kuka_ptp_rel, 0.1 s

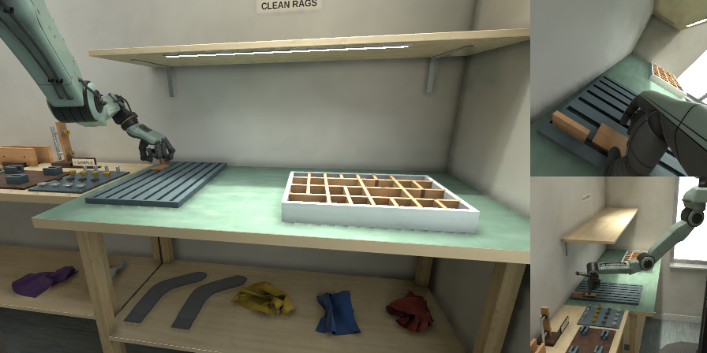R joints -26 42 51 -38 -101 112, 713 161 50, 14 -1 -99, 4 -100 1, 31, tips 21 22 131, 22 91 133, 8 52 90, -13 48 80. Torso joints 650. Base. Camera -255 -464 295, 94 19 -28, 19 -98 -2

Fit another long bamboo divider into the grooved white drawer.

PTP_REL {A1 0.03, A2 0.05, A3 -1.11, A4 0.11, A5 0.86, A6 0.63}
GRIP(31.2)
